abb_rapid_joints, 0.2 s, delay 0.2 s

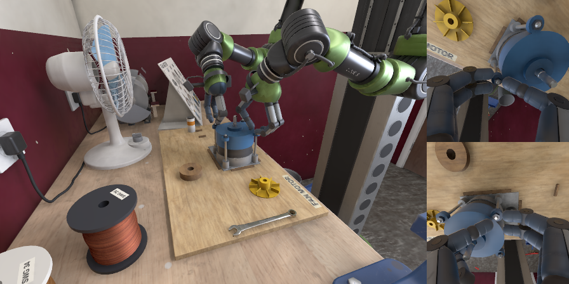R joints -21 19 89 39 -89 118, 544 38 113, 0 5 -100, -2 -100 -5, 12, tips 0 -15 129, 12 15 130, -12 14 130. L joints 0 -4 115 41 -88 123, 469 133 111, 5 -10 -99, 41 -90 11, 12, tips 0 15 129, 12 -14 131, -12 -14 130. Torso joints 749. Base. Camera 721 562 322, -27 -86 -44, -95 32 -3
T_ROB_R: MoveAbsJ [-21.1,18.6,88.7,38.9,-88.6,117.7], vmax, fine, tool0;
T_ROB_R: g_MoveTo 12.2;
T_ROB_R: Set_thumb [0.0,-15.0,128.9];
T_ROB_R: Set_index [11.5,14.5,130.3];
T_ROB_R: Set_middle [-11.5,14.2,130.4];
T_ROB_L: MoveAbsJ [-0.5,-3.5,115.4,40.7,-88.4,122.7], vmax, fine, tool0;
T_ROB_L: g_MoveTo 11.7;
T_ROB_L: Set_thumb [0.0,14.8,128.9];
T_ROB_L: Set_index [11.5,-13.9,130.6];
T_ROB_L: Set_middle [-11.5,-14.1,130.0];
Set_torso [748.6];
Set_base [0.0,0.0,0.0];

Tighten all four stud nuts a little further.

T_ROB_R: MoveAbsJ [-21.4,18.0,89.5,37.9,-86.7,120.0], vmax, fine, tool0;
T_ROB_R: g_MoveTo 13.6;
T_ROB_R: Set_thumb [0.0,-15.9,129.5];
T_ROB_R: Set_index [11.5,15.3,130.7];
T_ROB_R: Set_middle [-11.5,14.7,130.9];
T_ROB_L: MoveAbsJ [0.2,-2.4,114.0,42.9,-91.4,118.8], vmax, fine, tool0;
T_ROB_L: g_MoveTo 13.2;
T_ROB_L: Set_thumb [0.0,15.5,129.4];
T_ROB_L: Set_index [11.5,-14.3,131.0];
T_ROB_L: Set_middle [-11.5,-15.0,130.3];
Set_base [-0.1,0.0,0.0];
